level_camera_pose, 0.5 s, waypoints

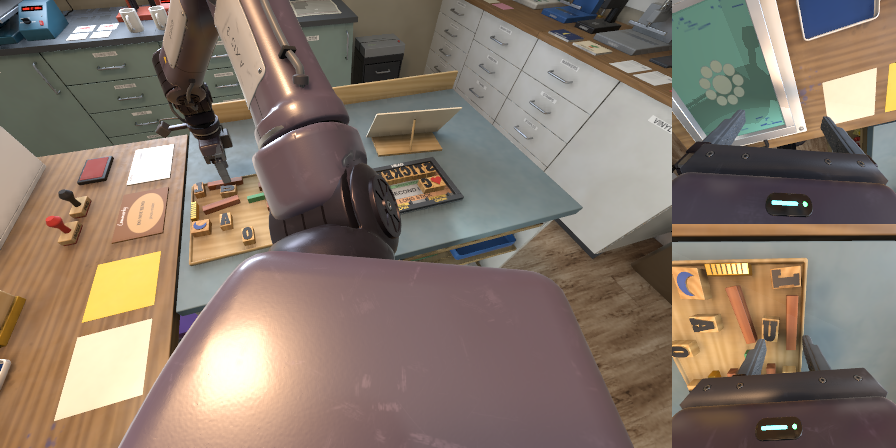R -303 495 547, 0 100 -1, -36 1 93, 52. L -456 387 -106, 0 100 0, 9 0 100, 110. Base. Head -85 53. Camera 1424, 0 80 60, 100 0 0
R424624387500600499464501593052 L386597224500600500509500600110 B500500500 E500500

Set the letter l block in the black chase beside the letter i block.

R403627381500600499464501593052 B499500499 E505500
